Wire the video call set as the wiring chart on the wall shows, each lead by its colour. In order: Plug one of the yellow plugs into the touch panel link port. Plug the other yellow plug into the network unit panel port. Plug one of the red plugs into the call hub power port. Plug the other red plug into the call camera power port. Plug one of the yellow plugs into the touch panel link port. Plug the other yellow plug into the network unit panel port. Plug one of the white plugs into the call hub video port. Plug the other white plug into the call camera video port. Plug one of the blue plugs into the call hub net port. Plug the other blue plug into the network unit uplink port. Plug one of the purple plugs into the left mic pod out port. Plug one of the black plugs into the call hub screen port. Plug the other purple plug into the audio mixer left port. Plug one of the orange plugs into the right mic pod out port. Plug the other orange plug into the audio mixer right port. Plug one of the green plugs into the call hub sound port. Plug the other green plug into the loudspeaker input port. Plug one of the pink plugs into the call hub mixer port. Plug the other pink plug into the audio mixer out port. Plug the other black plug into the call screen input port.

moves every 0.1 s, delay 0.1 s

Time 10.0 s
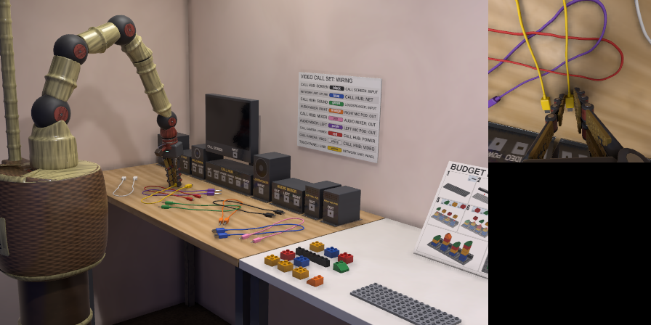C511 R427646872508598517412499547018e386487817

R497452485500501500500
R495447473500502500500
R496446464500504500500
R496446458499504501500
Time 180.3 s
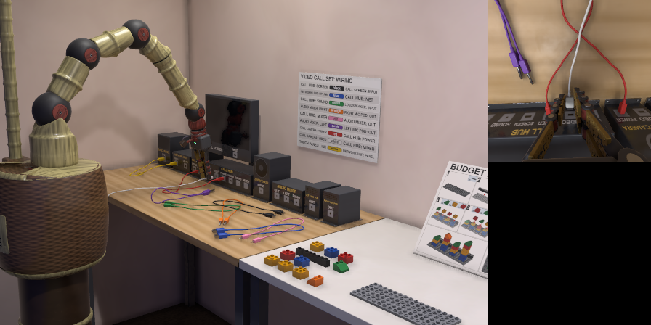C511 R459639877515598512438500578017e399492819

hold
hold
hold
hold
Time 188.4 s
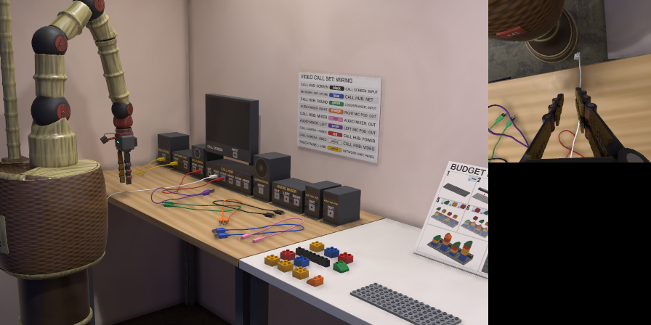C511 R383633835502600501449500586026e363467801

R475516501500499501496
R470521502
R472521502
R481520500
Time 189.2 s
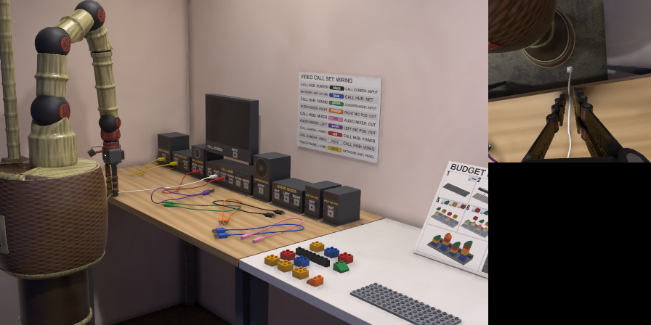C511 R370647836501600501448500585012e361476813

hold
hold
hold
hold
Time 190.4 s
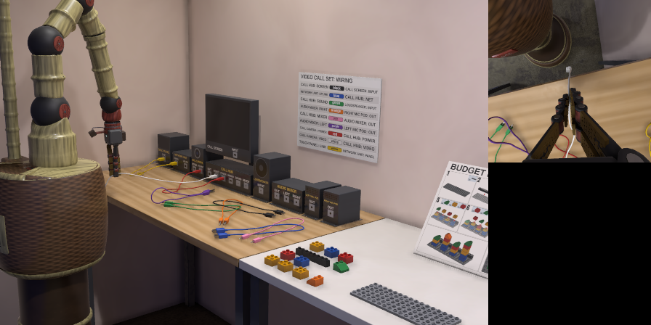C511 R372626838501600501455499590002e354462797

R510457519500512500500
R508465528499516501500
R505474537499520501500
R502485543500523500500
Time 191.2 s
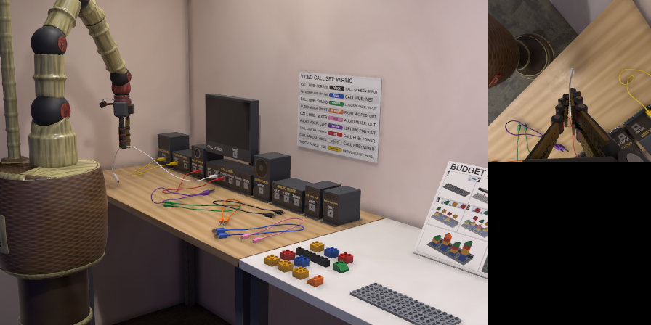C511 R376605868501600499509501600002e352459800

R500503543502525500500
R504517531502523500500
R508532517501519500500
R511541502501513500500
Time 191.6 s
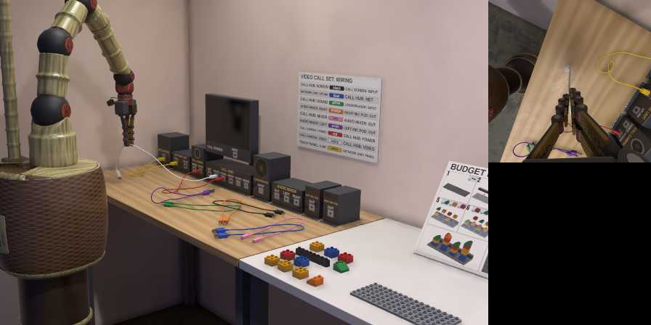C511 R376608886502600498545501589002e354466814

R512543492502508500500
R513542486502505500500
R515541484501504500500
R517540484
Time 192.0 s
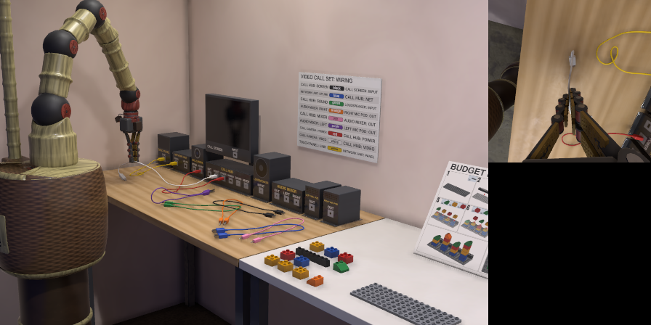C511 R381626885501600498558501581002e360475824

R517538484
R514529486501500499500
R509520488
R505509493
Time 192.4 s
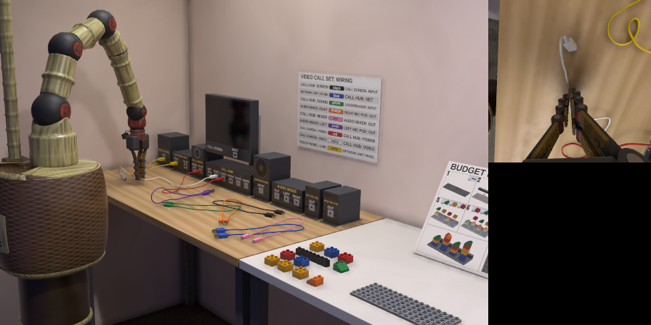C511 R388643880500600499560501580002e367484829

hold
hold
hold
R500498499500500500534
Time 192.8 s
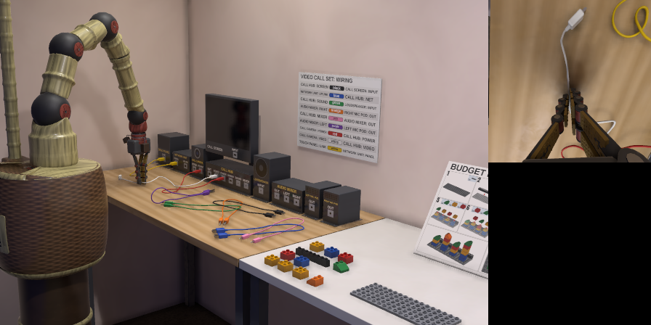C511 R389646878501600499560500580002e368486830

hold
hold
hold
hold
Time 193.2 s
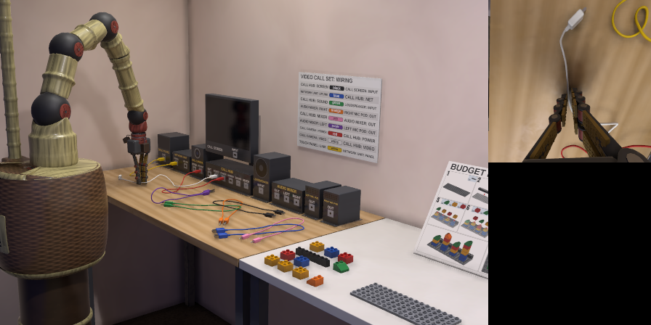C511 R389646878501600499560500580012e368486830

hold
hold
hold
R500491498
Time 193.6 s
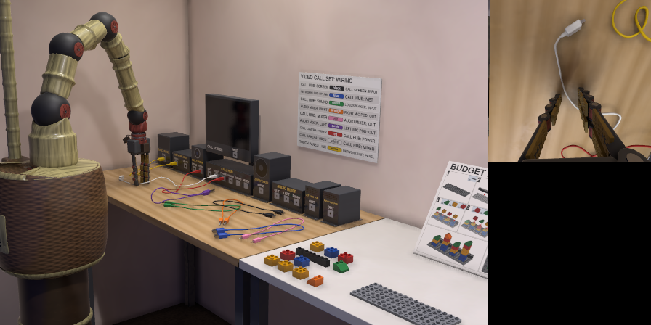C511 R389646878501600499560500580036e368486830

R500478498
R500464499
R500454499
R500451499
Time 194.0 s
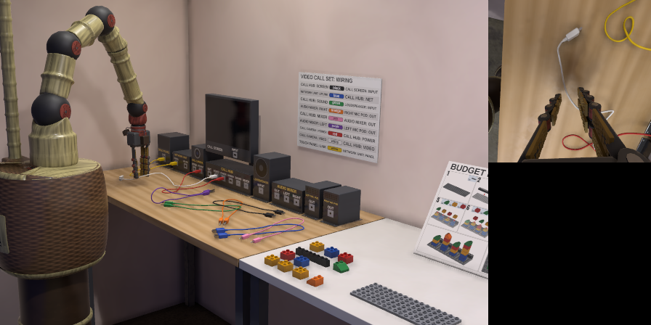C511 R389635878501600499560500580036e366480825

R500454499
R500462499
R500472499
R500483499
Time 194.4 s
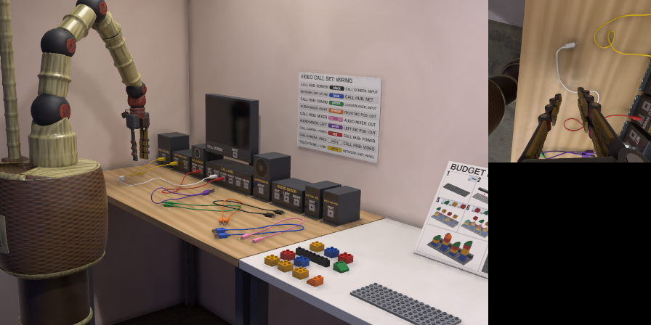C511 R389617878501600500560500580036e362470815

R501492499
hold
hold
hold
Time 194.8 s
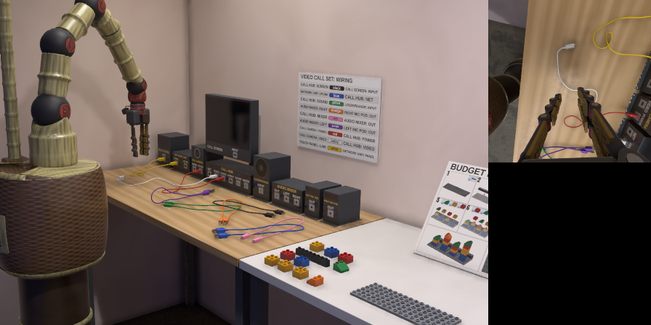C511 R389615878501600499560500580036e361468813

R495500502500491500500
R490502506500481500497
R487504510500474500500
R485505512500469500500
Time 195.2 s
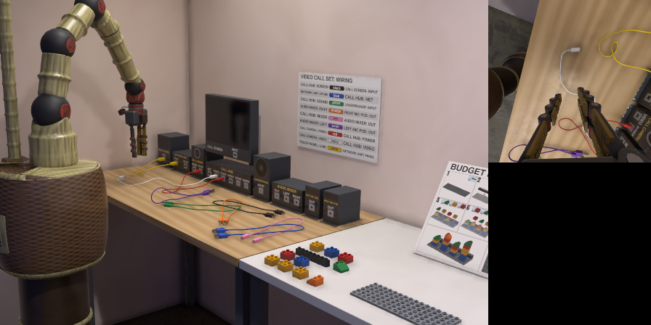C511 R386616880501600499544500590036e360468815

R483505512500467500500
R483505512500466500493
R483505513501466500500
R483506513501466500500
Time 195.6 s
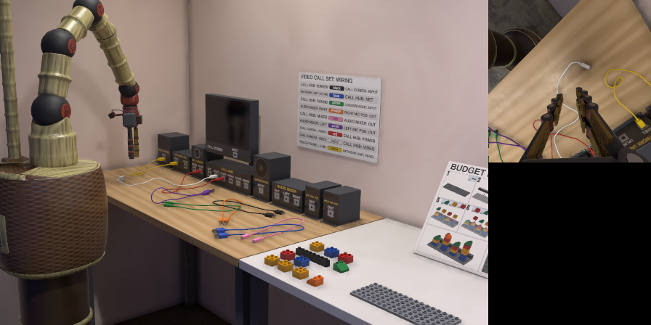C511 R378619887502600499488501599029e357472820

R483509512500465500500
R483512512500465500500
R483516513501466500500
R483520512501467500500
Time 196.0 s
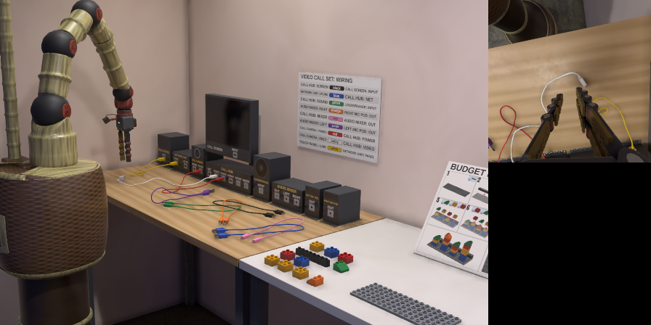C511 R372624892502600500444501583029e354474825

R485521511501469500500
R487519510501473500500
R491514507501480500500
R494508504501486500500
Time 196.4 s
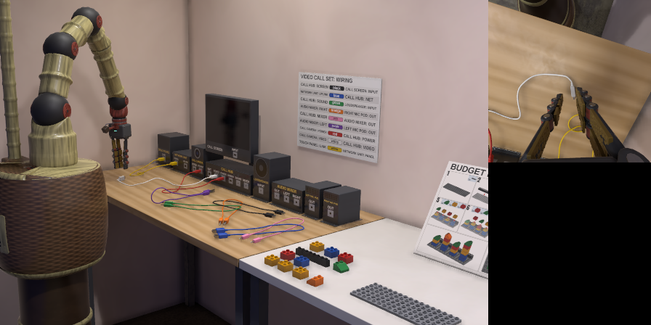C511 R365633897501600501414501552029e352481832

R496504500500493500500
R498501499
R500499499
hold
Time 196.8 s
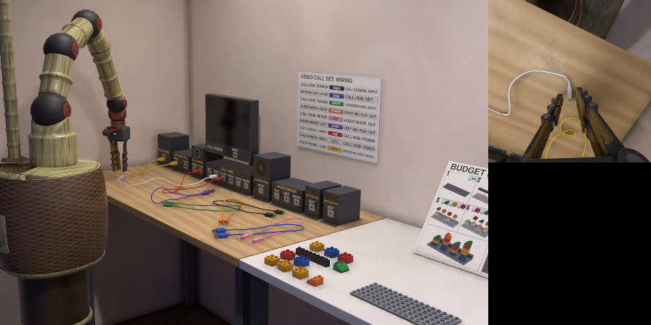C511 R364636898501600501410501543029e352483834

hold
hold
R500510498501501501494
R499522497501503501500
R499524497
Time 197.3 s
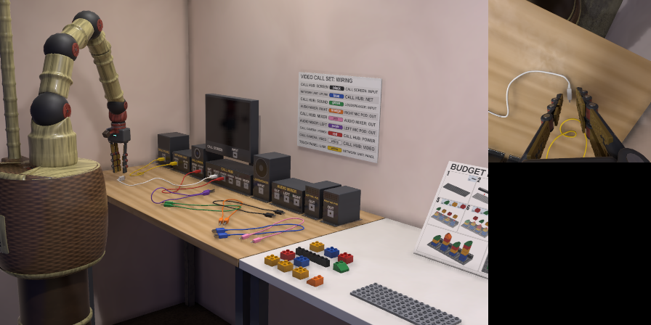C511 R364639898500600501411500545029e352484835

R499516499
R500507498
R500501497501500500474
hold
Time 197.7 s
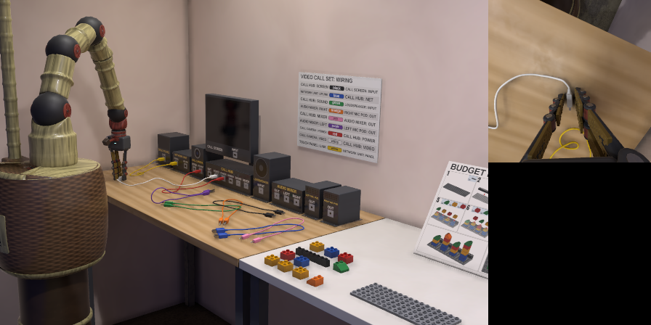C511 R364646898500600502411500546022e353489839

R500498499500500500500
hold
hold
hold
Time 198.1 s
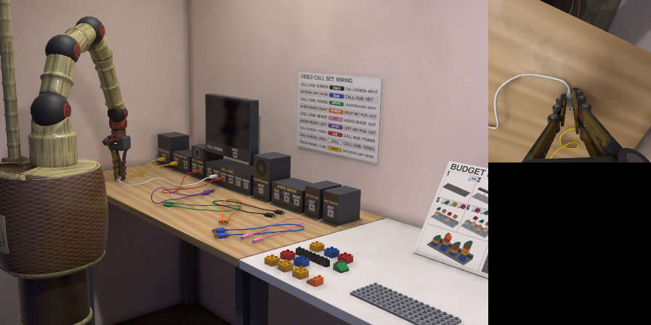C511 R364646898500600502411500546011e353489839

R500496498
R500482498
R501466498500502500500
R506453495498507501500
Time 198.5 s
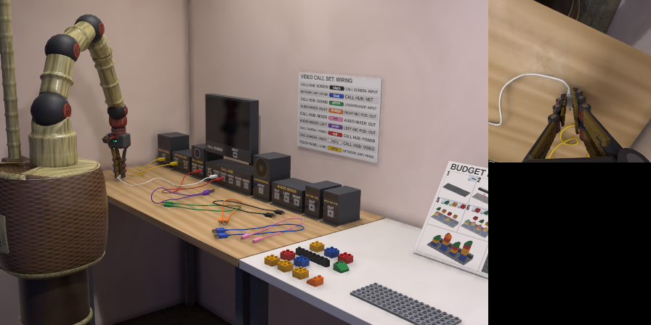C511 R364641898500600502411499546011e353487837

R512446492496514503500
R520441489494521505500
R525439486492527507500
R526437485491529508500
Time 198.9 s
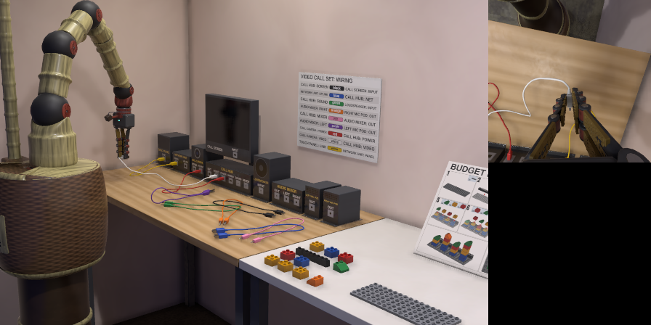C511 R370618894495600497425499567011e354475826

R526437485492529508500
R524437485492529509500
R522437486491528510500
R521438487491527511500
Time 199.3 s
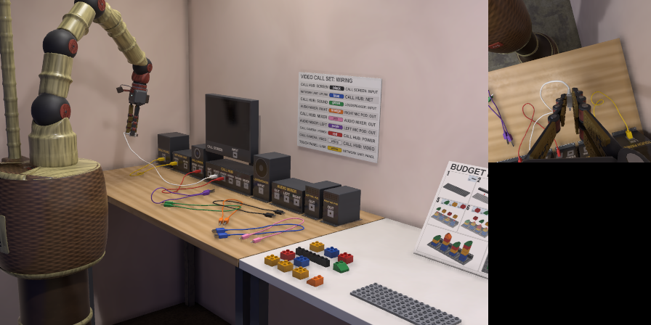C511 R381591889480597491461500592011e360466815

R519440487491527511500
R519440487493527512500
R518442487494526512500
R516449487496522512500
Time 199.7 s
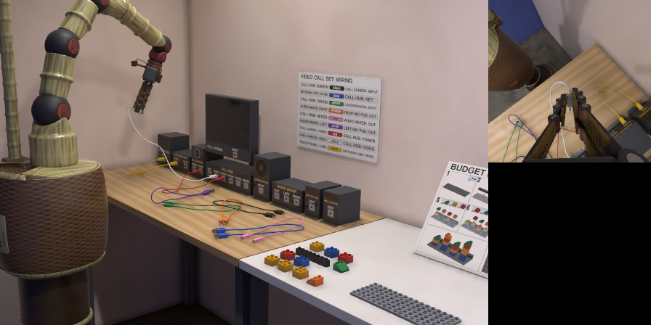C511 R389565884460592493499508600011e366461807

R513457490497518510500
R509469492498513507500
R506479495499509505500
R503489497499505503500
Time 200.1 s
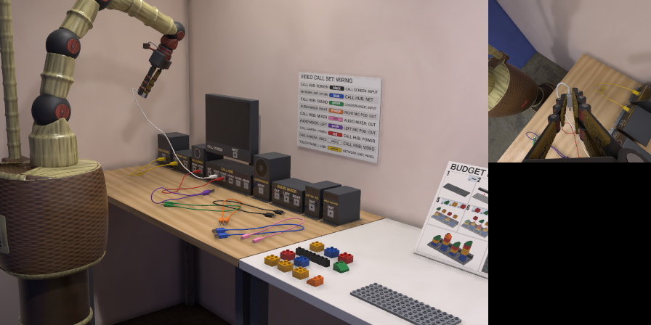C511 R394550880448586500522513597011e369459801

R501495498
hold
hold
hold
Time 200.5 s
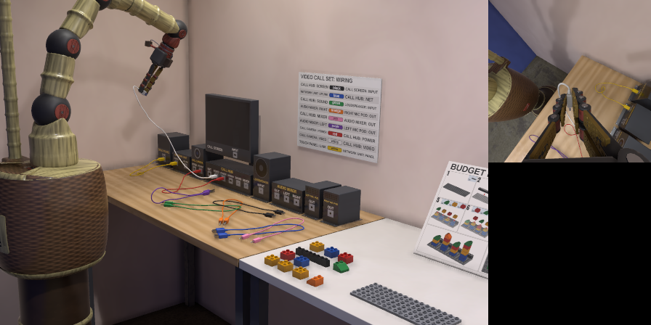C511 R394548880447585501524514596011e369458800

hold
R500498497
hold
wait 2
R501509499499495498500
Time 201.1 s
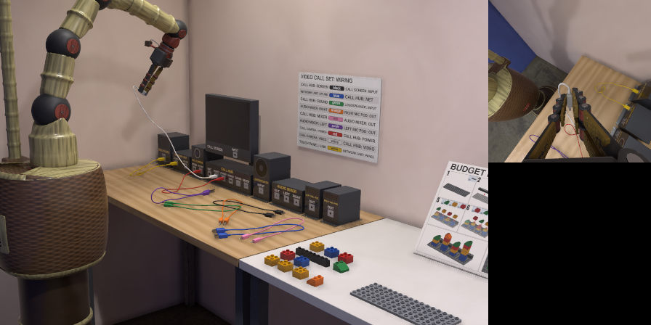C511 R395548880447585501524514596011e369458800

R501521501497488496500
R501533503494482494500
R502540504494478492500
R502548504494474489500
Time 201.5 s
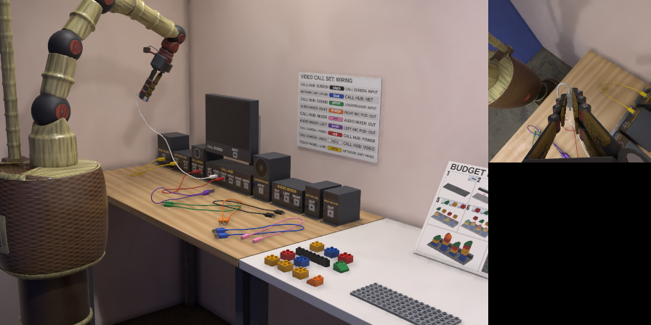C511 R395557881452587489510518598011e371462807

R502553503495471487500
R501555503495470486500
R501556503495470485500
R501555504494471484500
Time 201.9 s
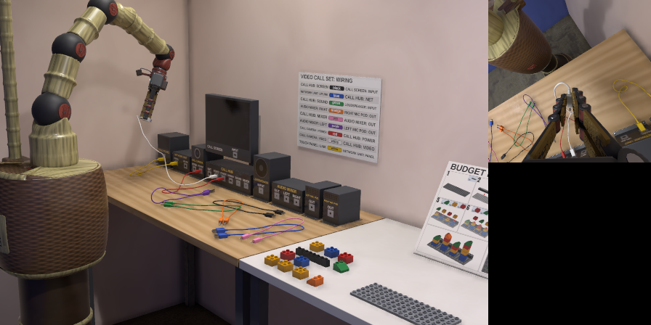C511 R396580883477591466473528592011e369471821

R502554504491473482500
R503552504488475480500
R502551505486477478500
R502550504486480477500
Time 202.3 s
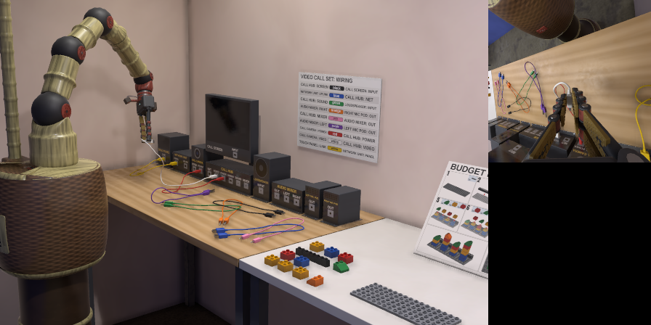C511 R397604885517585451449550570011e361484837

R503549503487482477500
R503547502488486481500
R503546502490490485500
R504543502492494489500
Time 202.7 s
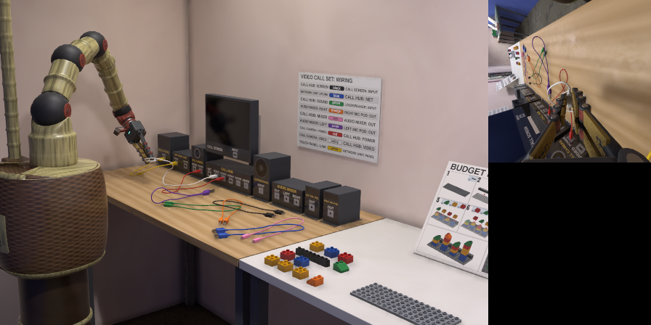C511 R398626888555563445455578543011e351506854

R503538501494496491500
R502529500496498494500
R501520499498499497500
R501508499
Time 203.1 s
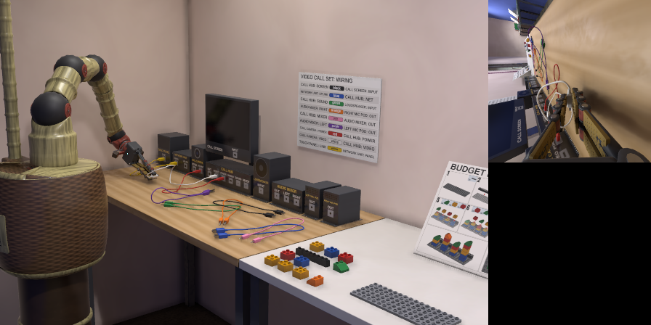C511 R399643889566548442464588532011e348527863

R500501498
hold
hold
hold
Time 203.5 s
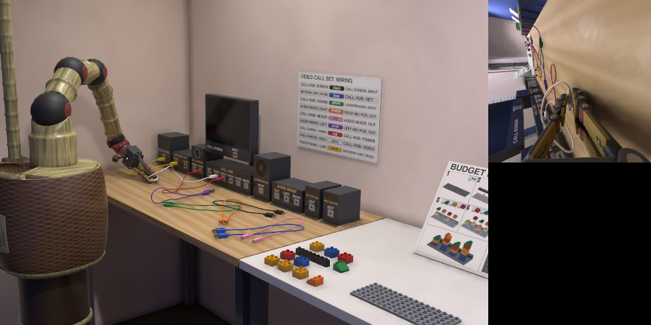C511 R400645889567548443464588532011e348530863

hold
R500498500
hold
hold
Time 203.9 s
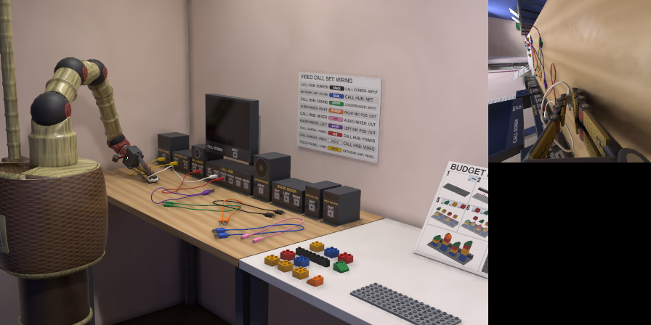C511 R400645890567548443464588532011e348530863

hold
R500497499500500500510
R499496500500500500508
R493492505501500501500
R488488510503500503511
R491485507510500510500
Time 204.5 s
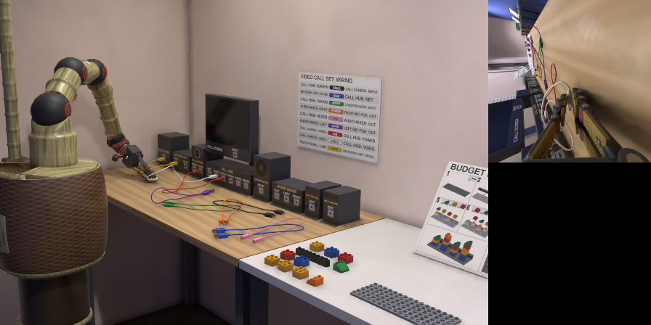C511 R398644891566548443464588532011e347530863

R499484500517500518512
R505482495522500524500
R506483493524500527508
R506484494525500528500
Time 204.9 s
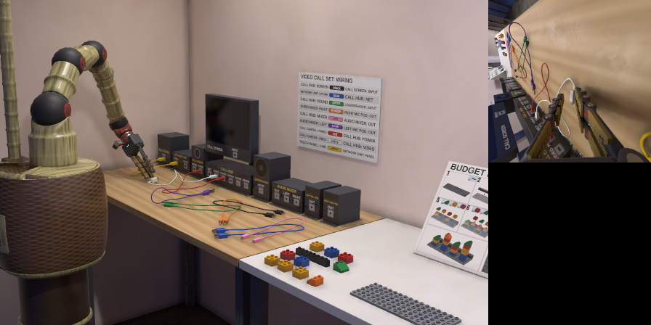C511 R397639892552573456445568549026e352508854

R506484495525501527504
R506486494523501526500
R507489493521500524500
R511499491515500516500
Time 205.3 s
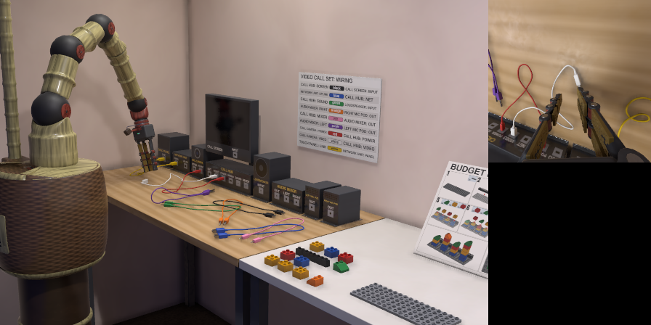C511 R399633890517598487427521565033e365485834

R513507490508500508500
R507508492
hold
hold
